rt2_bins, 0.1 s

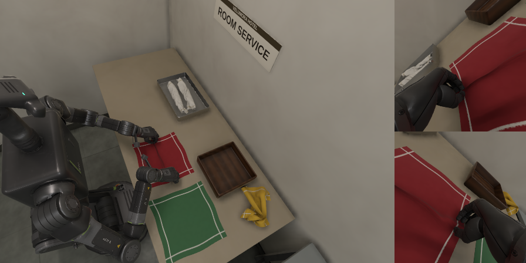R 413 -125 815, 2 0 -100, 100 0 2, 18, tips 16 32 124, 21 64 125, 4 66 125, -13 63 122, -27 66 109. L 406 129 813, 5 -1 -100, -100 0 -5, 0, tips 16 -44 121, 21 -58 124, 4 -60 124, -12 -57 122, -28 -60 110. Base. Camera 292 -521 1875, 31 47 -82, 89 -45 8

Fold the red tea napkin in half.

0 128 128 128 128 128 128 251 129 133 127 128 125 127 128 126 128 128 127 128 128 127 128 128 128 128 128 128 128 255 128 128 128 128 128 128 128 128 128 128 129 128 128 128 128 128 128 128
